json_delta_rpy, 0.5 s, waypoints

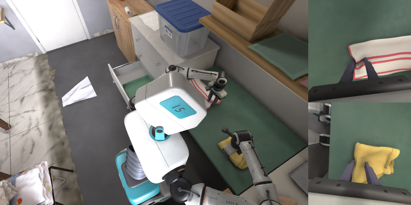R 435 -181 456, 13 0 -99, 99 4 13, 40. L 565 169 453, 0 4 -100, -4 100 4, 36. Base. Camera -81 -307 1452, 23 54 -81, 90 -44 -4

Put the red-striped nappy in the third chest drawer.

{"right": {"position": {"x": 4.0, "y": -0.7, "z": -3.0}, "rotation": {"roll": 0.2, "pitch": -1.1, "yaw": 0.0}, "grip": 0.28}, "left": {"position": {"x": 0.0, "y": 7.0, "z": -2.0}, "rotation": {"roll": 0.7, "pitch": 0.1, "yaw": 0.0}, "grip": 0.24}}
